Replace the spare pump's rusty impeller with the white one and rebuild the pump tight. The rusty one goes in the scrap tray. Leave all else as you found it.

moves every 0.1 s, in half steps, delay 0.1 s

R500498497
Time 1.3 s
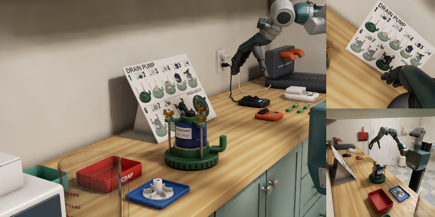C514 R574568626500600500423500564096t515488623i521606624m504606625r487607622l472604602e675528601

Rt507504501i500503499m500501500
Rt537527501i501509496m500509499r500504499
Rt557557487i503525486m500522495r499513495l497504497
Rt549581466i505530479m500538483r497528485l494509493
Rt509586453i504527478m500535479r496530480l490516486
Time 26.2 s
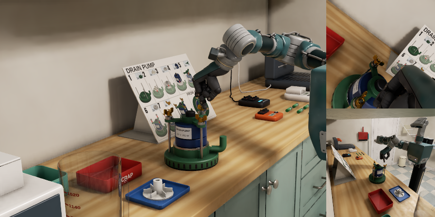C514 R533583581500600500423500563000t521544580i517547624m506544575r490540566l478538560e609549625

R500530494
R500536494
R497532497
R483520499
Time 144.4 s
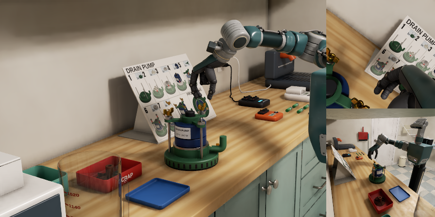C514 R537583613499600501423499563028t515525624i524568625m506568625r490540566l479539560e629548630

R571572540
R545592525e565540501
R521606513e537540500
R503610503e517540501
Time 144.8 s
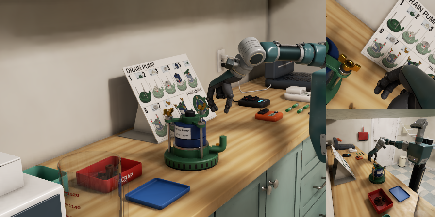C514 R549599621500600500423499563028t515525624i524568625m506568625r490540566l479539560e647557631

R500604500e504536501
R500578497
R500546497
R501520496
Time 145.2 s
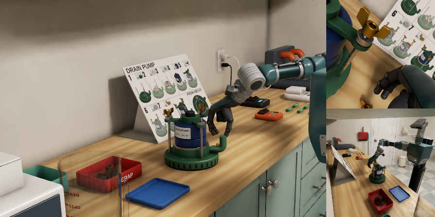C514 R550618621500600500422500563028t515525624i524568625m506568625r490540566l479539560e648564631

hold
hold
hold
R500504497500516500500
R500508497500532500500
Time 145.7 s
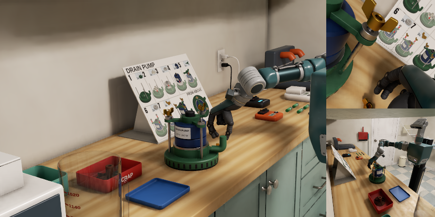C514 R550620621500600500423500563028t515525624i524568625m506568625r490540566l479539560e648565631

R498518496500536500500
R498524496500530500500t500502500i500497500m501498500
R501532496500518500500t500504500i500495500m501496500
R501530496i500495500
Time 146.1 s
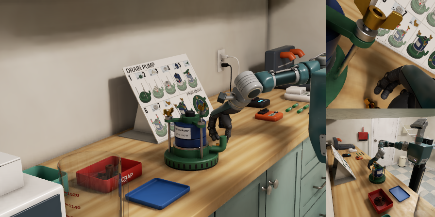C514 R549623621500600500438500579028t515525624i524568625m506568625r490540566l479539560e643567631

R500520497t500504500i500495500m500496500
Rt500503500i500495500m500496500
R500500497t500503500i500494500m500496500
Rt500503500i500494500m500496500
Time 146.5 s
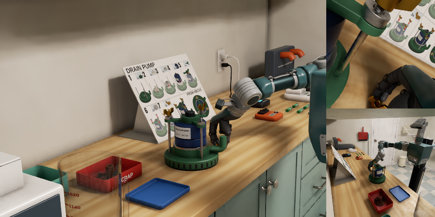C514 R549628621500600500440500580017t515530624i524561626m507563625r490540566l479539560e642569631

Rt500503500i500494499m500496500
Rt500504500i499494499m500496500
Rt500499500i499499500m500495500
Rt501503499i499499499m500499499
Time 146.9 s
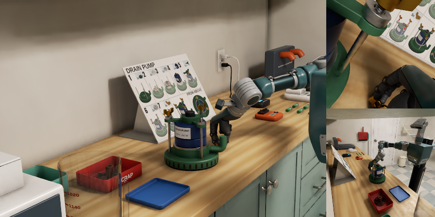C514 R549628621500600500440500580010t515532624i524555625m507558625r490540566l479539560e642569631

Rt501508498i499497499m499499499r500500498l500500498
Rt501508498m499500499r500500497l501500497
R500496497
R500484497t500505499m500498499r500500497l501500497
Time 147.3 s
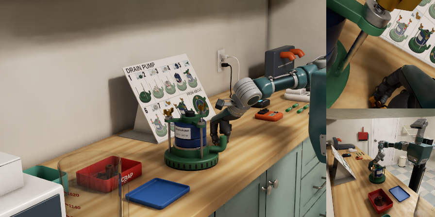C514 R549628621500600500440500580009t515533624i524556626m506558625r490540564l479539558e642569631

R500466497m500497499r500500497
R501436496500496500500e507468501
R500410494500492500500r499501498l500501499
R499394492500490500500l500501499
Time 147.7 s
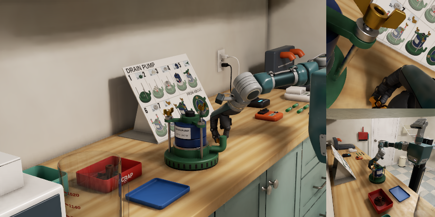C514 R549621621500600500440500580009t515533624i524555626m506558625r491540561l479539555e643566631

R498390487500490500500l500501499
R493390481501490498500r500501499l500501499
R488392471501490498500e483454499
R481404458500492500500e471452497
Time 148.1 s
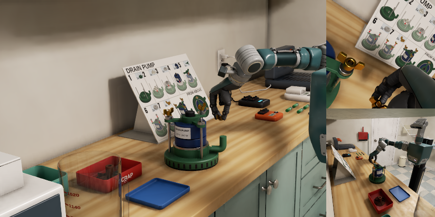C514 R549599619500600500434500575009t515533624i524555626m506558625r490541559l479541554e643558631

R474418441500492500500
R465448420498490499500
R457476405500490500500
R454498400500490500500
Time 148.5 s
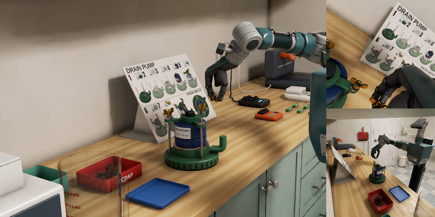C514 R544583608500600500430500571009t515533624i524555626m506558625r490542559l478541554e633549630

R454502397500490500500e410484479
R457506400500492500500e414480474
R460508405500492500500
R469514429500494500500t500507498i499495499m500497499r500500499l500500499
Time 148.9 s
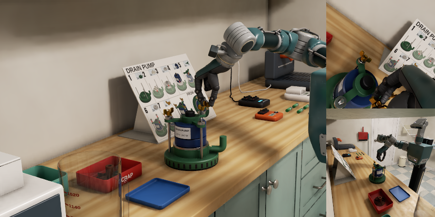C514 R534583588500600500425500566009t515533624i524555626m506558625r490542559l478541554e615545626

R479516453500496500500
R493512478r500501499
R498504490500498500500
hold
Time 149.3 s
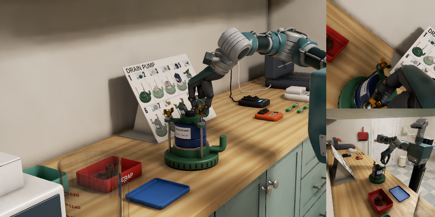C514 R529586577500600500423500564008t514533624i524554626m506558625r490542558l478541553e605545622

R500498497
hold
R498502496t501508498i499496498m500496498r500500499
R497506497l500500499
R497510497
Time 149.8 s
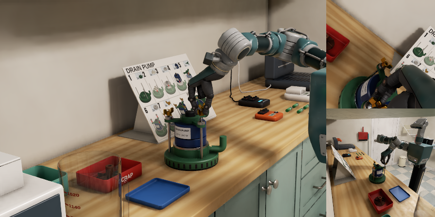C514 R529586577500600500423500563008t514533624i524554626m506558625r490542558l478541553e605545622

R500510497
R501510496
R501510496
R500510497
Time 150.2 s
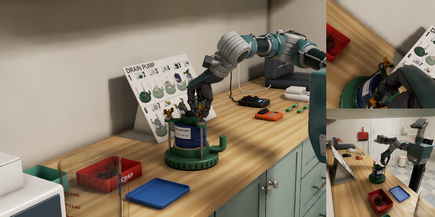C514 R529588577500600500423500563008t514533624i524554625m506558625r490542557l478541552e605546622

R500508497
R500504497
hold
hold
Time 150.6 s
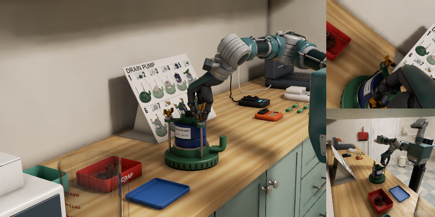C514 R529590577500600500423500563008t514533624i524554625m506558625r490542557l478541552e604547623

Rt500504499i500498500m500498500
R500500497t500501500i500501500m500500501
R500498497t500499500m500501500
R500498497t500499500i500502500m500502500
R500496497t500498500i500502500m500503499
R500494497t500498500i500503500m500503500
R500482497t501492500i500512500m500508500r500498502l500500502
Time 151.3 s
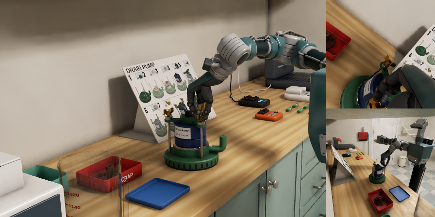C514 R529589577500600500423500563012t514530625i524556626m506560625r490542557l478541552e604547623

R503470497t501494500r500497504l501497503
R508460494t501497500m500505500r500499506l501498505
R513462490i500503500m500502500r500500505l500500503
R516478490r500500502l500500502
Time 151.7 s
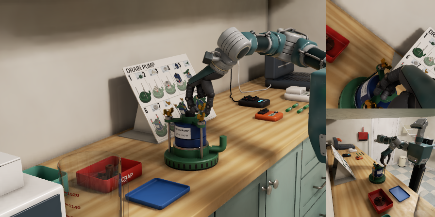C514 R529584577500600500423500563028t514524625i524567626m506567625r490540561l479539555e605544622

R516496490t500501500r500500502l501500502
R511504493r500500502l501500502
R504504495
Rr500500502l500500502
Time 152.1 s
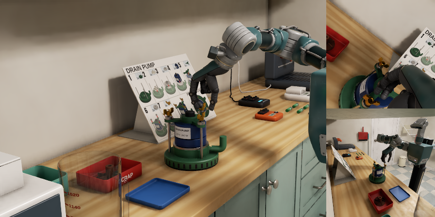C514 R532582576500600500423500563028t515525625i524568626m506568625r490540564l479539558e606543622

Rl500500501
Rt501500500i500501500
Rt515507500i501513501m500505502r500500501
Rt540524492i502538497m500519504r500498514l500499506
